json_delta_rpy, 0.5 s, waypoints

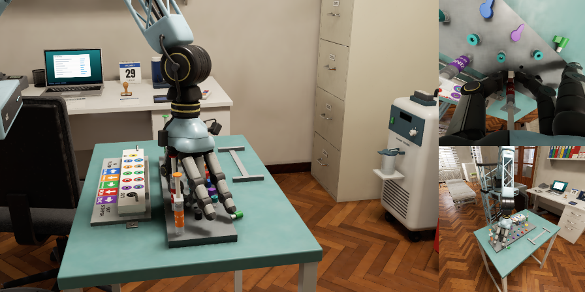R 554 -375 41, -7 -7 -100, 46 -89 3, 9, tips 0 -18 176, 30 112 168, 0 14 178, -30 118 163. Camera 395 -1228 466, 25 91 -34, 96 -27 -1

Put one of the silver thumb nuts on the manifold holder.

{"arm": {"position": {"x": 2.9, "y": 1.2, "z": 4.0}, "grip": 0.00, "thumb": {"thumb_x": 0.0, "thumb_y": 7.9, "thumb_z": -3.0}, "index": {"index_x": 0.0, "index_y": -2.3, "index_z": 1.3}, "middle": {"middle_x": 0.0, "middle_y": -11.7, "middle_z": -4.8}, "ring": {"ring_x": 0.0, "ring_y": -8.4, "ring_z": 5.8}}}
